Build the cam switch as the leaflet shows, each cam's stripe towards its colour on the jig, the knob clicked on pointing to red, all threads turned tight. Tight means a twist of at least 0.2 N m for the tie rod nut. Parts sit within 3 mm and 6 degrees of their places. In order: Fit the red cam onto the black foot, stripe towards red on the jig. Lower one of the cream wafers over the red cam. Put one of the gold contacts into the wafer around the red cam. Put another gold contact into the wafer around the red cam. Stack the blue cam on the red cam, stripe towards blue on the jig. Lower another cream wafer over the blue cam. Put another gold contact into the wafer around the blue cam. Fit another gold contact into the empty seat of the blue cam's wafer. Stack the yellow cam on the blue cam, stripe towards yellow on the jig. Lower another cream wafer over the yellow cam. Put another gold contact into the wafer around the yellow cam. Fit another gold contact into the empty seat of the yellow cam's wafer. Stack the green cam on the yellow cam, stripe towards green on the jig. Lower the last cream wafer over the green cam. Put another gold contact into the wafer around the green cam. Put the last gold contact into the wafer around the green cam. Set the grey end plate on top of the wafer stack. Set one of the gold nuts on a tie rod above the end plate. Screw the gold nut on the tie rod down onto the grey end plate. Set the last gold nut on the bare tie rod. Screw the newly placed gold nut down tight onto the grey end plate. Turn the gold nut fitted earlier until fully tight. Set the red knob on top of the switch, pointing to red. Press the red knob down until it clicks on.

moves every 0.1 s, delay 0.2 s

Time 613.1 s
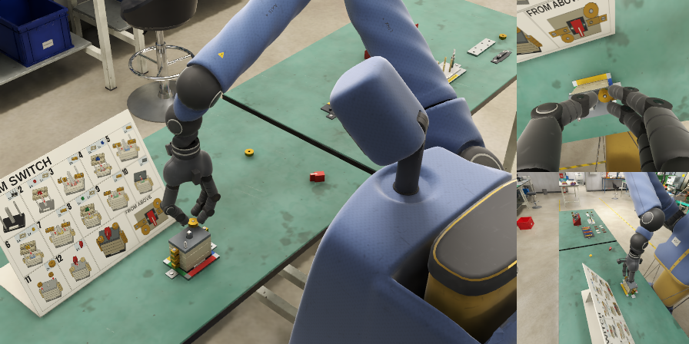C538 R460781567500600500581500558014t500481676i515517678m485517678e540643623

R501499498500450500500e501490490
R501499498500451500500
R501498498500451500500
R502499499500450501500e502490490
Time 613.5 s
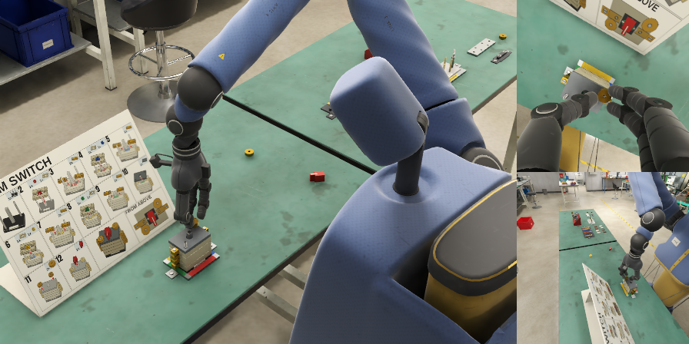C538 R461781567501600500520500598014t500481676i515517678m485517678e541638618

R502499499500451501500
R501499499500453500500
R500499499500458500500e501493491
R500499499500476500500
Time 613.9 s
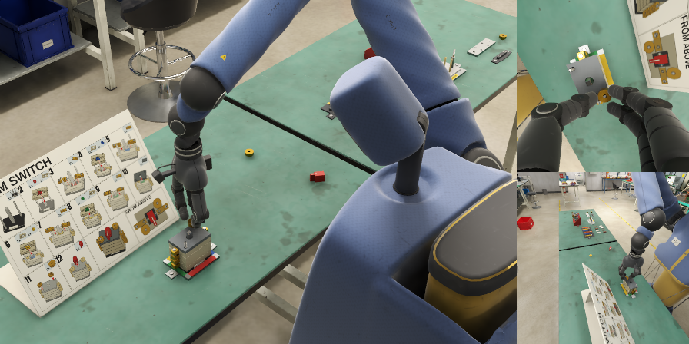C538 R461781567500600500449500586014t500481676i515517678m485517678e541634614

R500499499500492500500
hold
hold
R500502498
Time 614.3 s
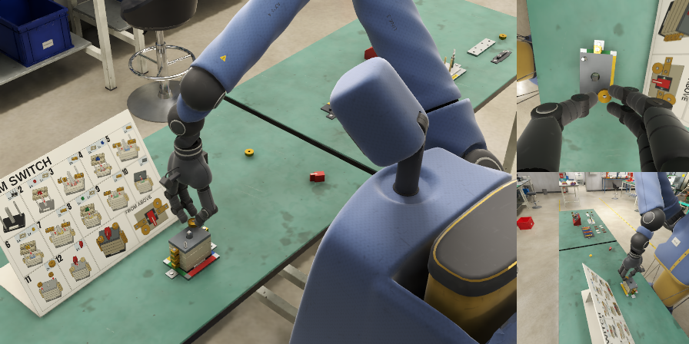C538 R461781567500600500425500567014t500481676i515517678m485517678e542631611

R500505498500504500500t500503499i500497499m500498499
R500504498500519500500t500503500i500497500m500497500
R500501499500536500500t500503499i500498499m500498499
R499499498501546500500t500503499i500497499m500497499e498510510
